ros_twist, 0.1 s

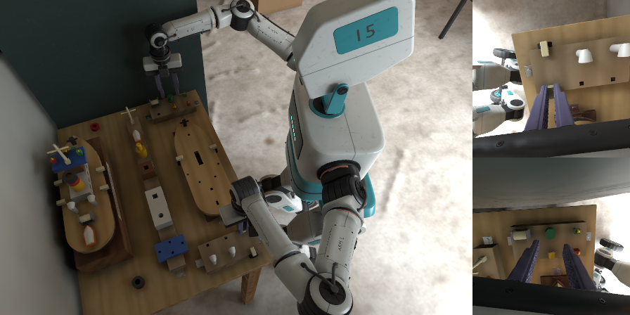R 570 -301 94, 0 0 -100, -99 -14 0, 46. L 310 241 47, 0 0 -100, 94 35 0, 11. Base. Camera 346 599 1011, -2 -54 -84, -100 4 0

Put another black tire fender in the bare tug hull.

right_twist: {linear: {x: 0.032, y: -0.055, z: -0.034}, angular: {x: -0.07, y: 0.04, z: 0.61}}
right_gripper: {position: 0.046}
left_twist: {linear: {x: 0.000, y: 0.000, z: 0.000}, angular: {x: 0.00, y: 0.00, z: 0.00}}
left_gripper: {position: 0.000}
cmd_vel: {linear: {x: 0.000, y: 0.000}, angular: {z: 0.00}}
